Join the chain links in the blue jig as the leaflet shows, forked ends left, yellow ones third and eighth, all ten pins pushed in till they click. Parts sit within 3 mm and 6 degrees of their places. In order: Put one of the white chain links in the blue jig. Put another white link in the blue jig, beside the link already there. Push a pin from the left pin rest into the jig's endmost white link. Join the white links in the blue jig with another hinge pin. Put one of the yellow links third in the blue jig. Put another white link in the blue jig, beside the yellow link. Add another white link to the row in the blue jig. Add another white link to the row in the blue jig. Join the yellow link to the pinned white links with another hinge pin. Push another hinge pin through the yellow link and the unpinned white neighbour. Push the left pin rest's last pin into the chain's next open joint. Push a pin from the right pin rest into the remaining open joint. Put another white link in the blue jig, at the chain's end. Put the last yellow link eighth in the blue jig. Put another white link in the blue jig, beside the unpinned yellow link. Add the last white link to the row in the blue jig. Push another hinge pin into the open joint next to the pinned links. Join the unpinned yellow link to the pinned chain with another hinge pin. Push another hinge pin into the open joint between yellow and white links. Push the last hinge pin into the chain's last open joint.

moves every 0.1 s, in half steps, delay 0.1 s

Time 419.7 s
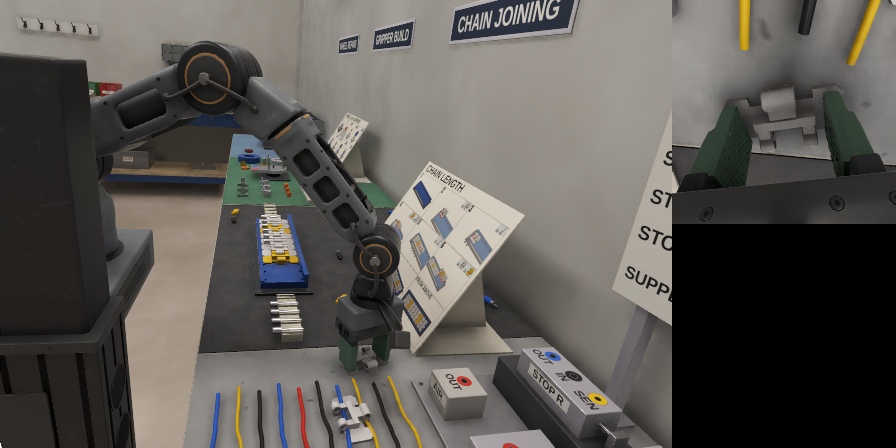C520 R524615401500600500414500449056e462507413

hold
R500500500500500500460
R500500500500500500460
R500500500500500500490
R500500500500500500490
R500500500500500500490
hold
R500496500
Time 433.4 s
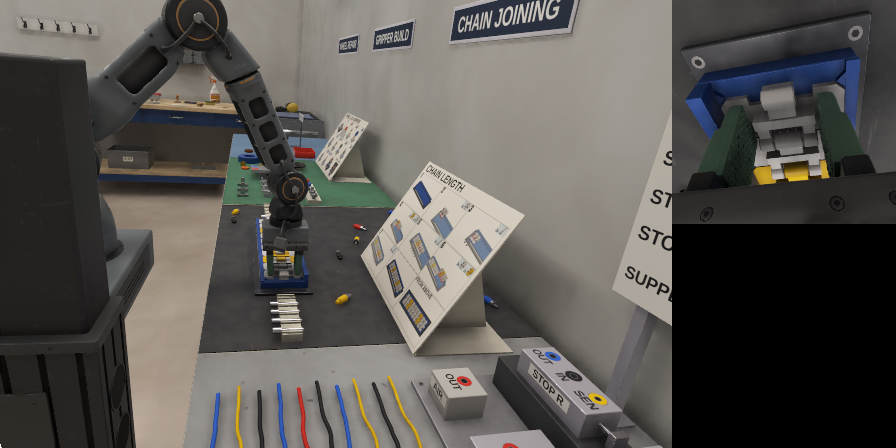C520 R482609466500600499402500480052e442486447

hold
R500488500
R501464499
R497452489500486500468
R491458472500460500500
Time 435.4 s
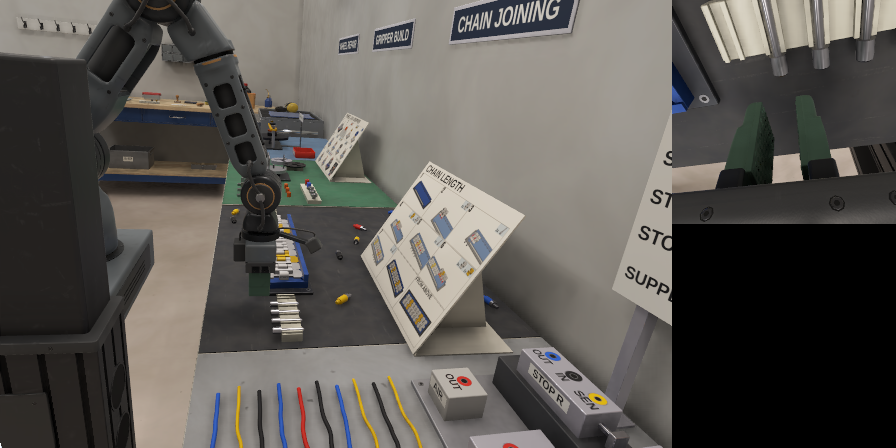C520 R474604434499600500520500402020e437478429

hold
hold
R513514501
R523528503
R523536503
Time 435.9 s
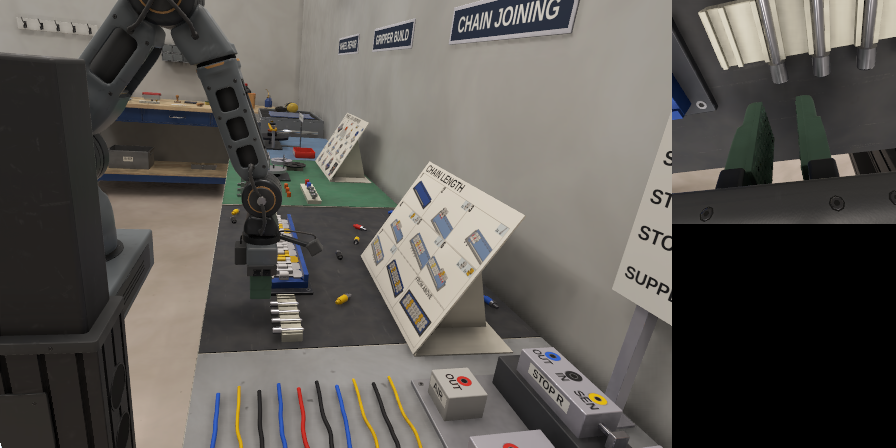C520 R477608434500600500520500402020e440480430

R513532501500500500479
R503520500
R500508500
R500502500
hold
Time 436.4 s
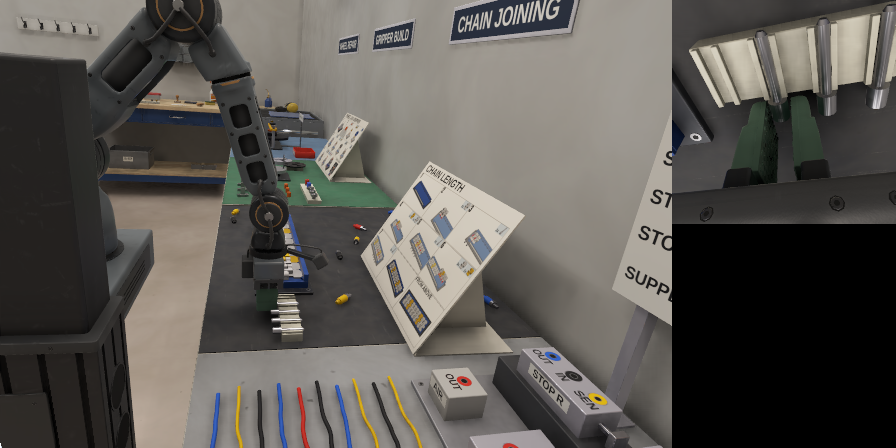C520 R478612434500600500520500402011e444484431

hold
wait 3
R497476500
R492454506
R475452534
R462464567
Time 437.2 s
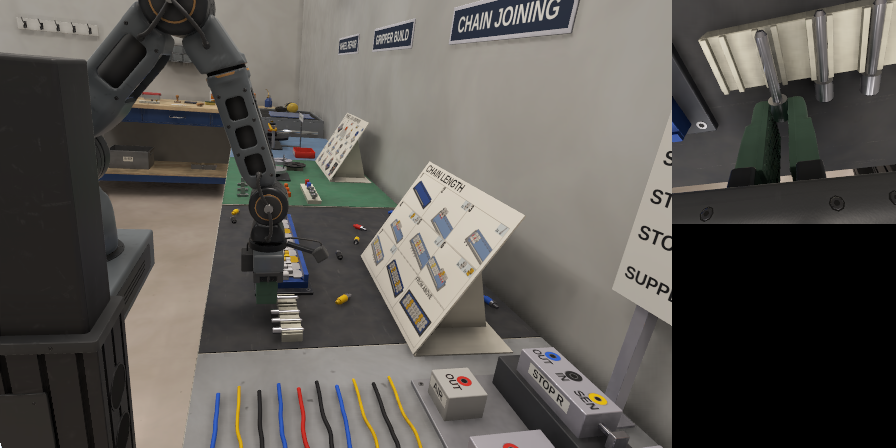C520 R476606435500600500520500402010e437479431

R456480595
R452494605
R451500609
R451500609
R451500609
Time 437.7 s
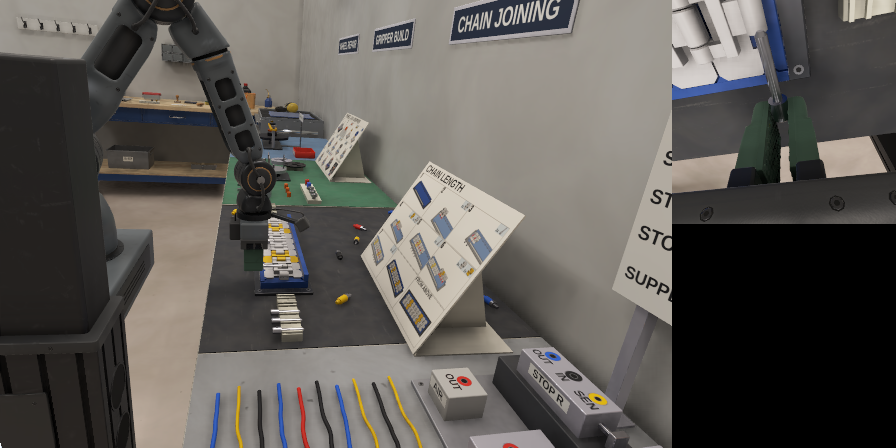C520 R465602461500600499520499402010e429477445

R451500609
R453506606
R461512596
R475524574
R486530548
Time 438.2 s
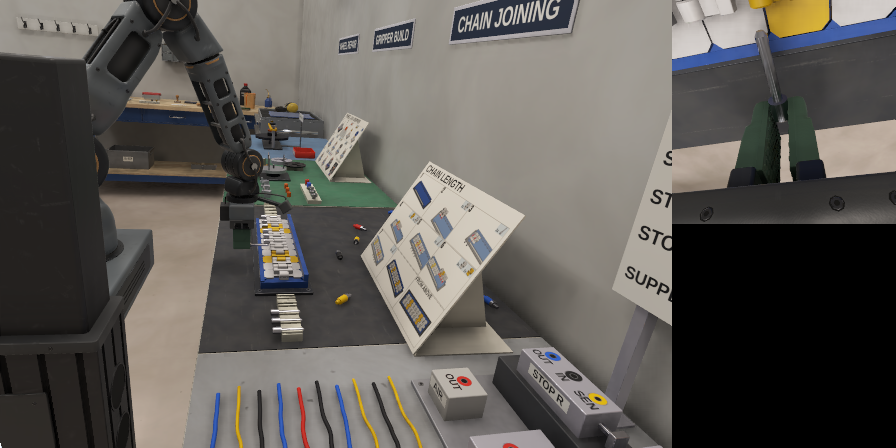C520 R453604488500600499520499402010e425480459

R494522525
hold
hold
hold
R506502503
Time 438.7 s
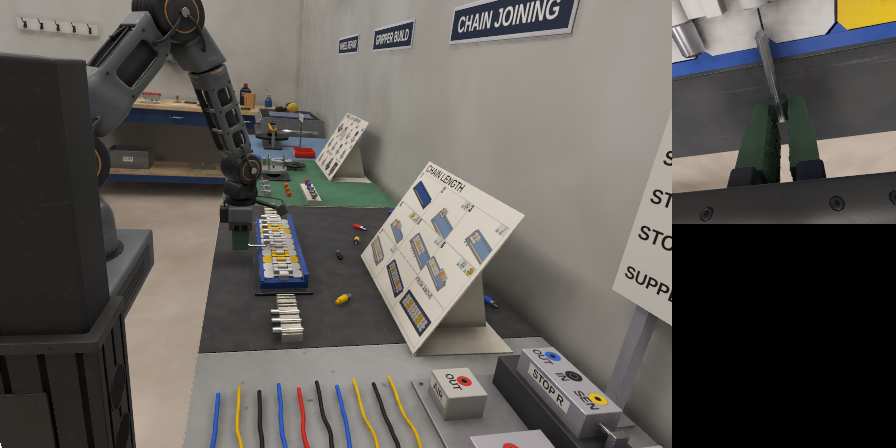C520 R452607492500600500520500402010e426483462

R511506503501500499500
R511506503
R510502501
R513500501
R517500503
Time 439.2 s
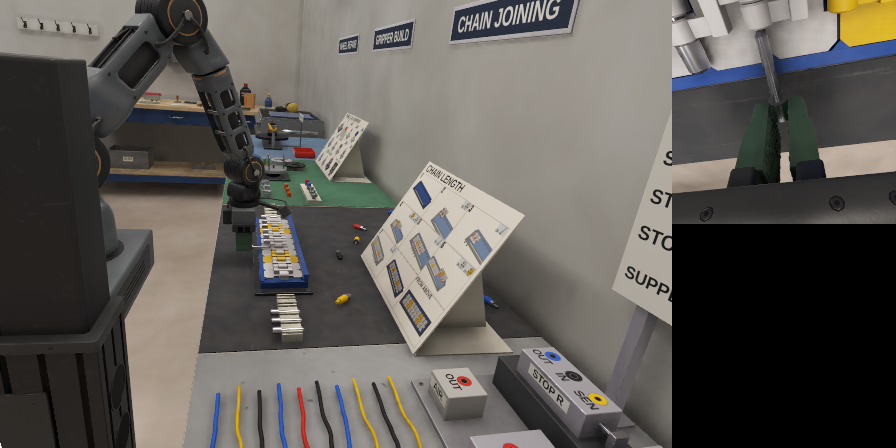C520 R455608493501600500520500402010e427484462

hold
hold
hold
R511498503500502500500
R524498504
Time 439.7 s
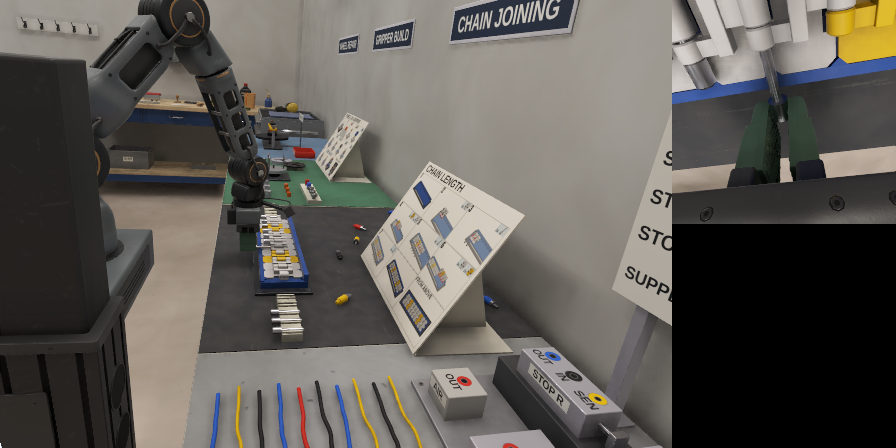C520 R457608493501600500520500402010e428484462

R533500507
R535500507500500500500
R533500507
R533500507
R525500506
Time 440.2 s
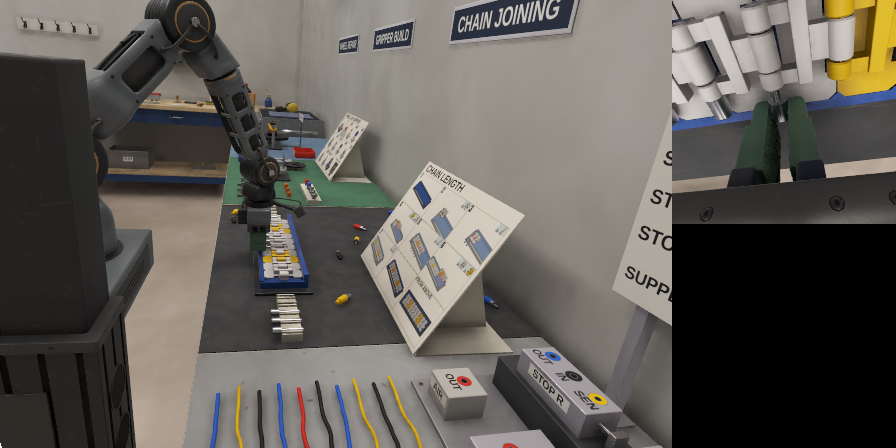C520 R464608495500600500520500402010e432487462

R516500504
R506500503
R497500500
hold
hold
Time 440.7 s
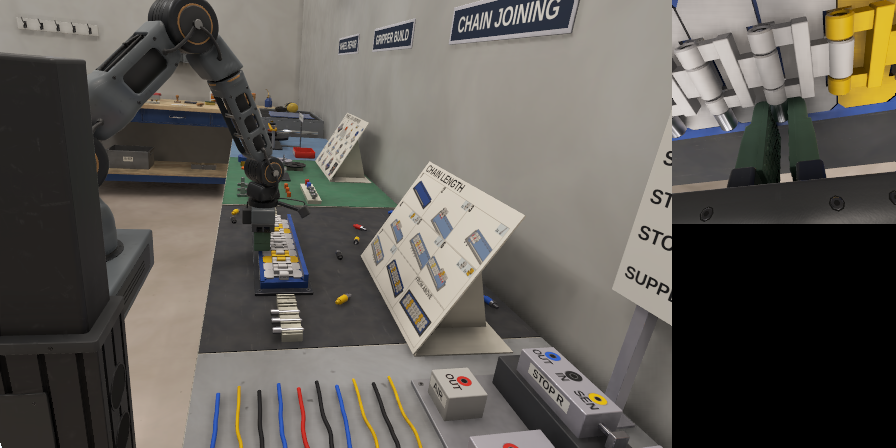C520 R465608495500600500519500402010e432487462

R499500499
hold
hold
R504500501
R507500501500500500512
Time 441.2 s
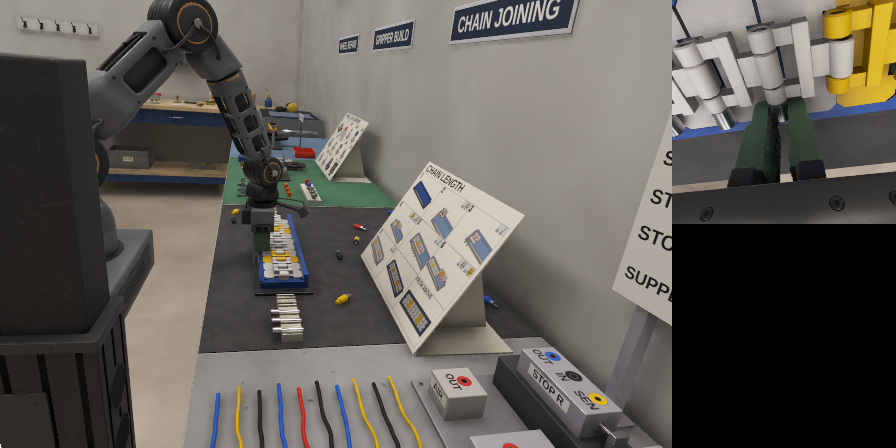C520 R465608495500600500519500402010e432487462

hold
hold
hold
hold
hold
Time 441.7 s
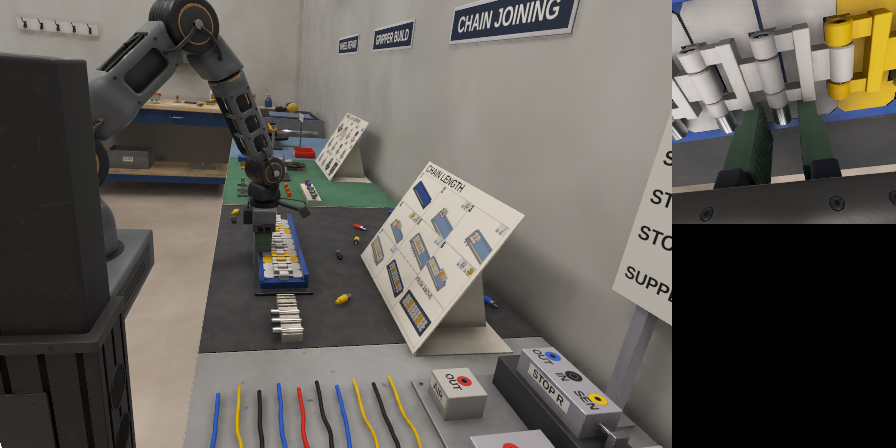C520 R466608495500600500519500402022e432487462

R497496500
R489478494
R484462482
R496468445
R513484408
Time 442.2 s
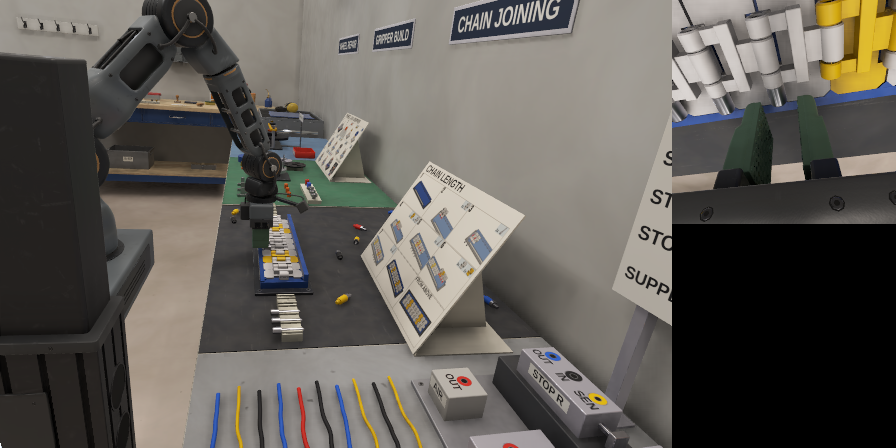C520 R463603492501600500519500402022e429482457

R523492387
R523494384
R523500384
R524504383
R524506380
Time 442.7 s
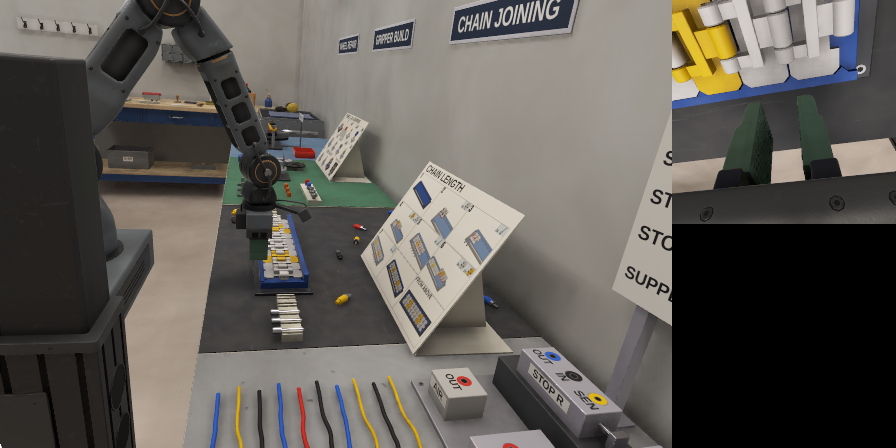C520 R469602462500600501519501402022e432477441

R524508383
R524510385
R521512391
R517512409
R513508436
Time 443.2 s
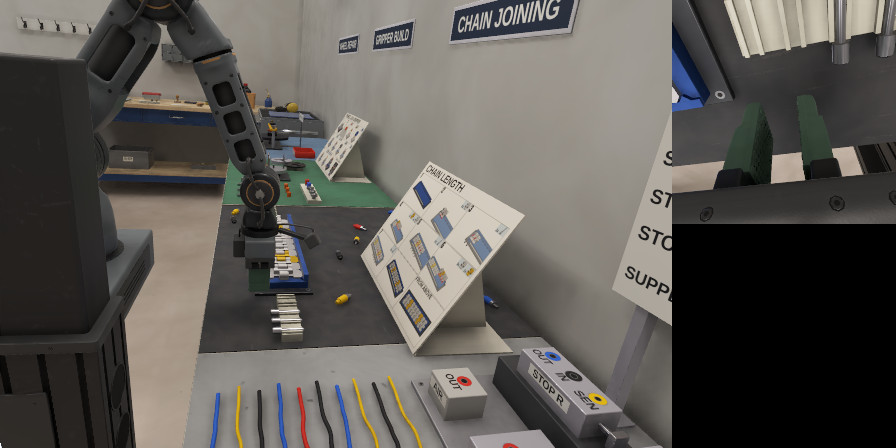C520 R474604430500600501519501402022e436478427

R508504466497498500500
hold
hold
hold
hold
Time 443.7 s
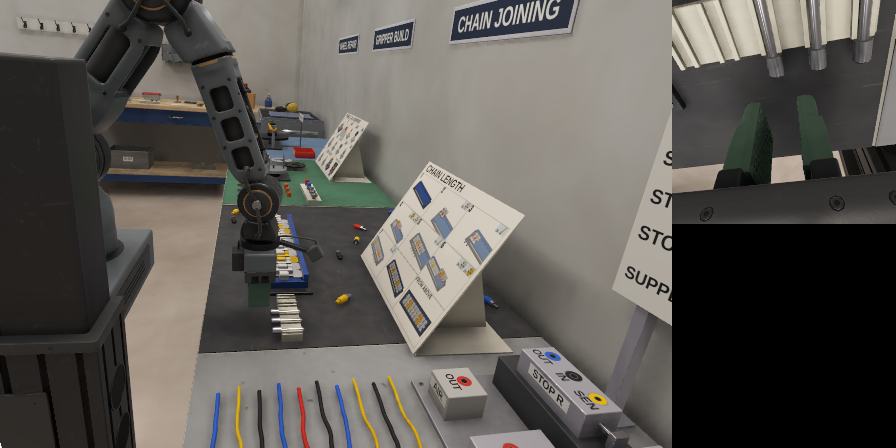C520 R475605426500600500520500402022e437478425

R514514503
R524526507
R523534506
R511534503500500500478
R504522501
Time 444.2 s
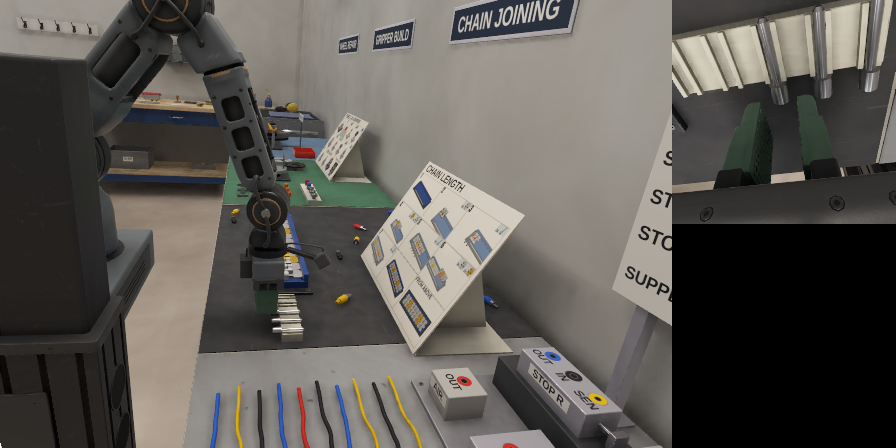C520 R479610427500600500520500402022e444484426

R501508501
R500502500
hold
hold
hold
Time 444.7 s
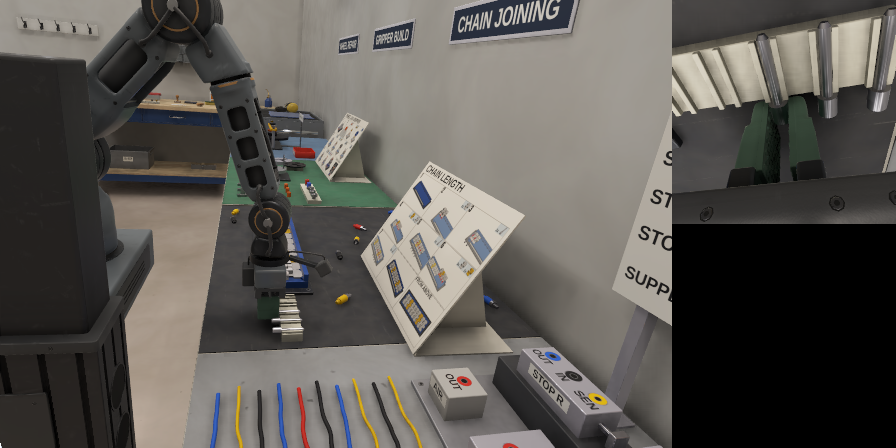C520 R479612427500600500520500402010e445484426

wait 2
R496476499
R489452506
R476450535
R462466569
R456484595
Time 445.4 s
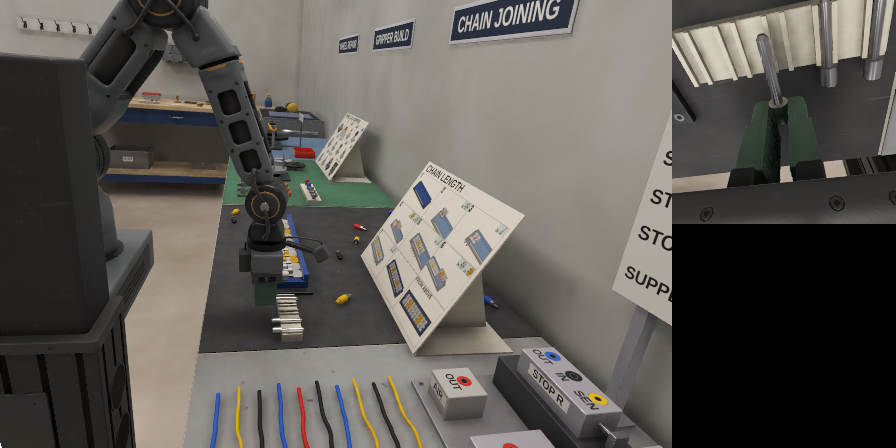C520 R476604432500600500520500402010e436478430

R452496605
R451500609
R452502610
R449502610
R452504608
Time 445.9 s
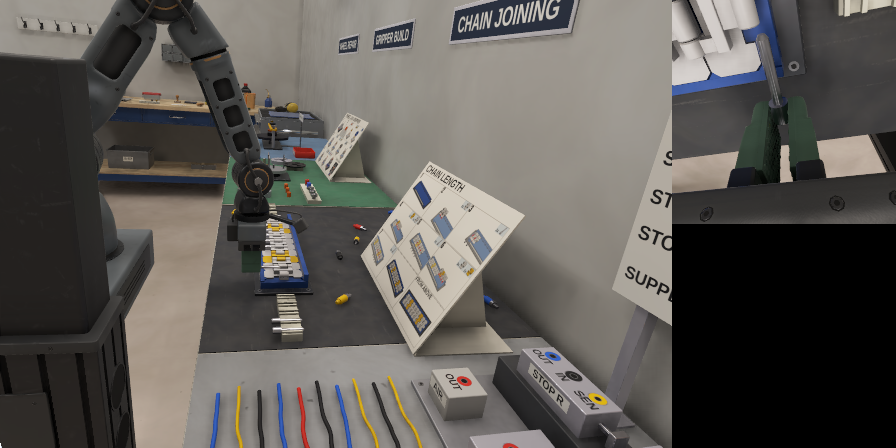C520 R464603460500600499520499402010e429477445

R458510599
R469518585
R483524562
R496526538
R504518521
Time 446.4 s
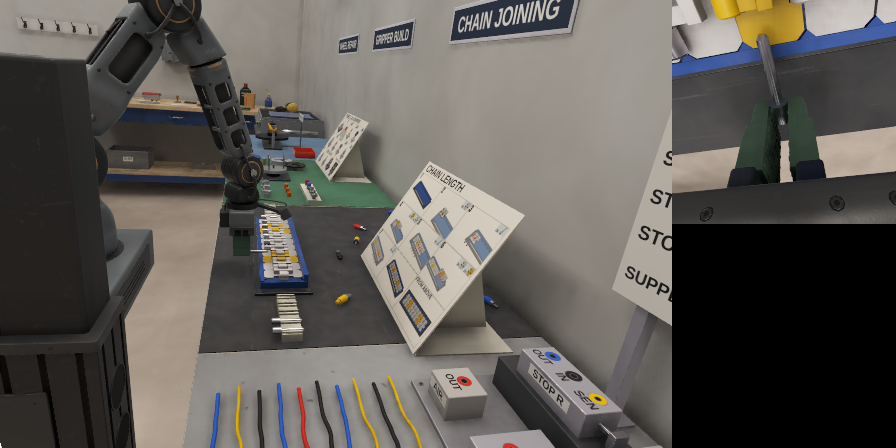C520 R456607481500600499520499402010e428481457

R510506510
R516500504
R517500503
hold
R504500501
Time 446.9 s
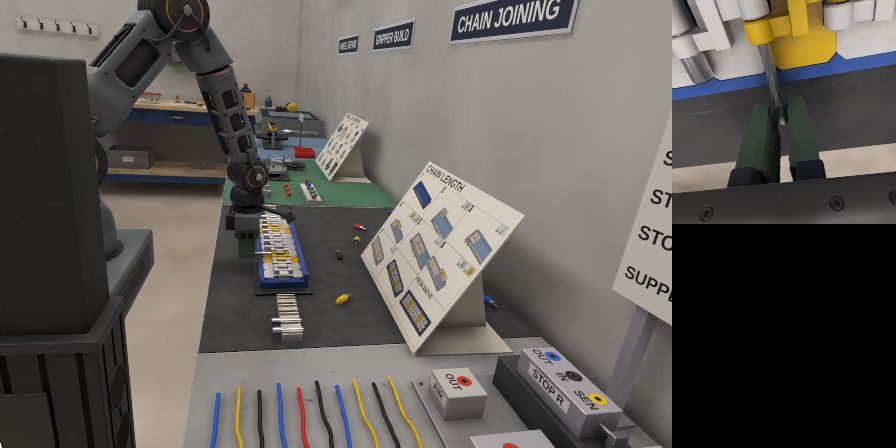C520 R459608484500600500520500402010e430483458

hold
hold
R510498501
R521498504
R530500507
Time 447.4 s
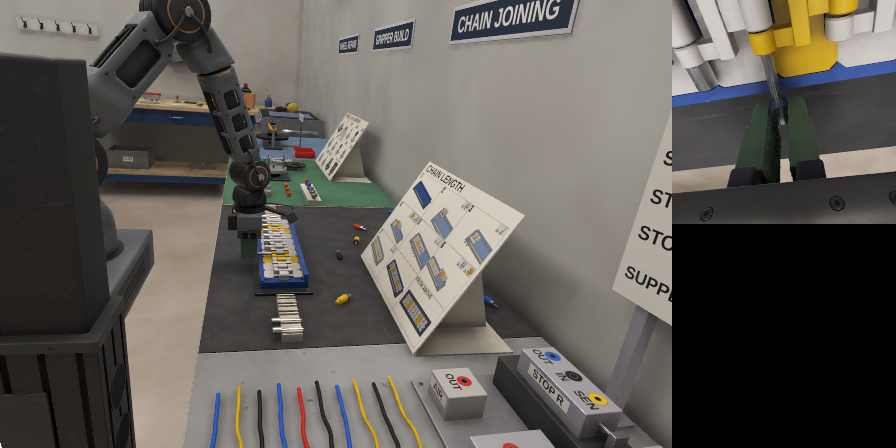C520 R460608484500600500520500402010e431483458

R533500510
R533500507
R533500507
R525500506
R516500504
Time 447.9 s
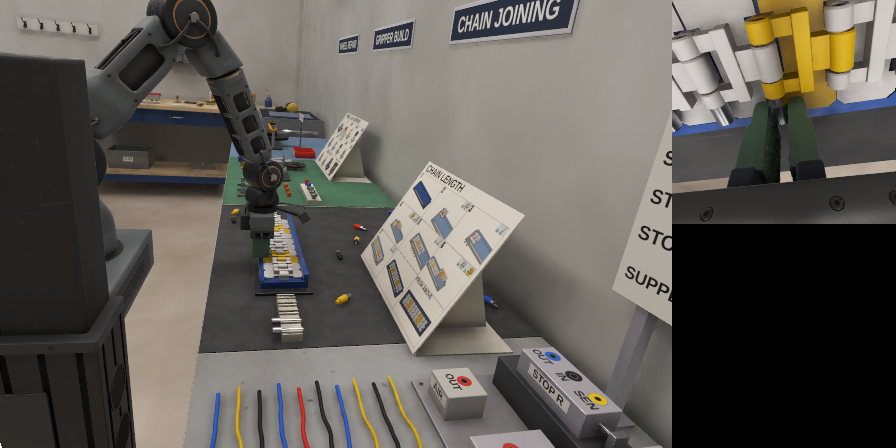C520 R467608485499600500520500402010e434485458

R501500501
R494500500
R493500499501500499500
hold
hold
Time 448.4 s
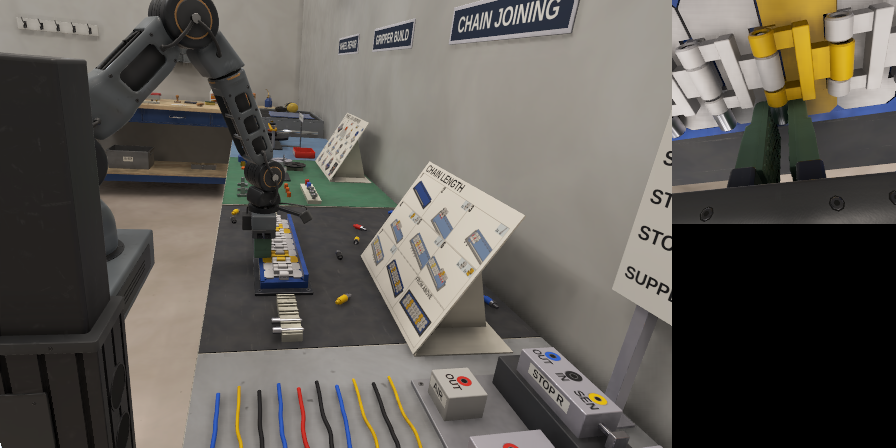C520 R467608485500600500520500402010e433485458

hold
R500500500
R504500501500500500512
hold
hold
hold
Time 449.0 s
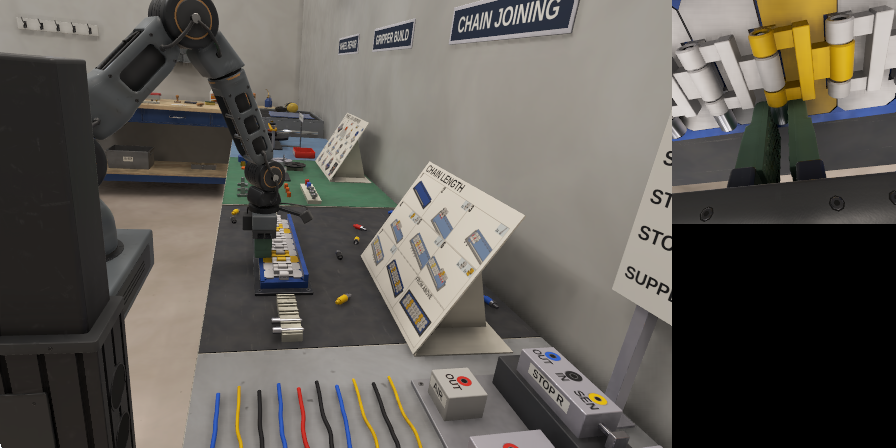C520 R467608485500600500520500402010e434485458

hold
hold
R499496499
R489480494
R483464483
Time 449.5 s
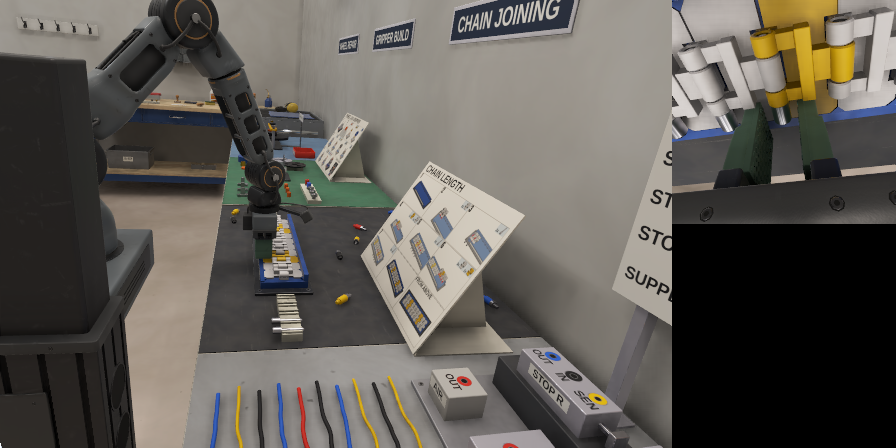C520 R467607485500600500520500402022e432484457

R493466448
R513480411
R521492391
R521496388499500501500
R523498387
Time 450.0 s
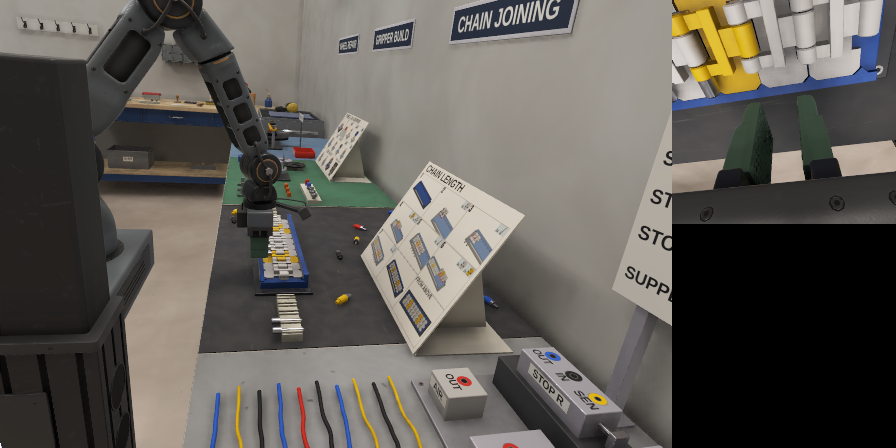C520 R468601466500600501520501402022e431477444

R524502383
R523506384
R524508385
R523510390
R523512395
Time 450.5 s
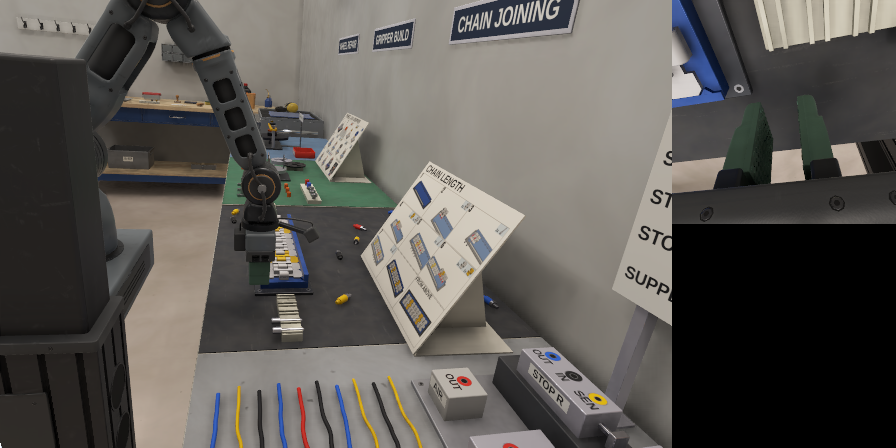C520 R474602436500600501520501402022e435477429

R517510415
R511508438
R507504467
hold
hold
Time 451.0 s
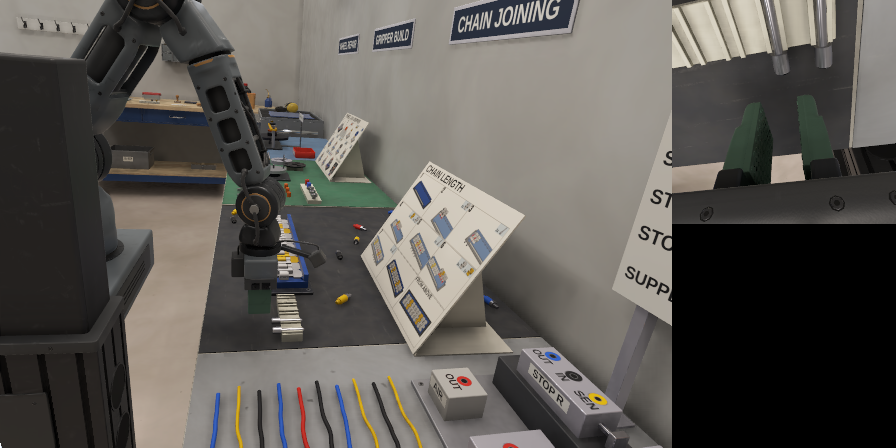C520 R477604419500600501520501402022e438479422

hold
R513514501
R524530504
R524538504
R514534503500500500478
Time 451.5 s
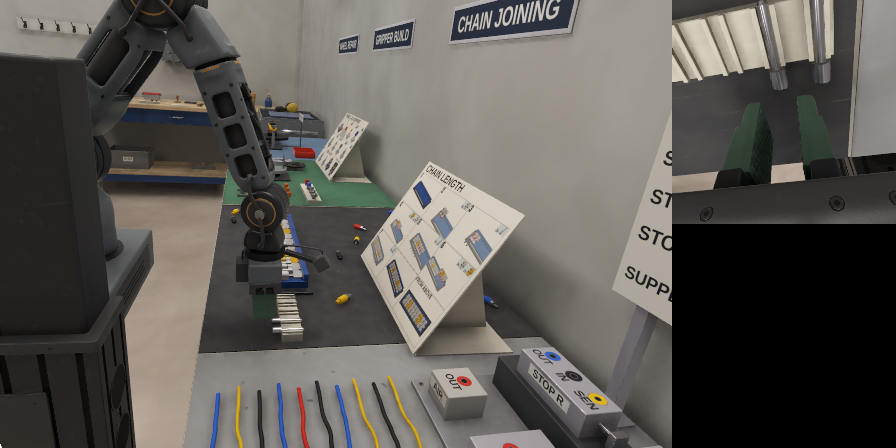C520 R480608419500600500520500402022e443483422

R504522501
hold
R500502500
hold
hold
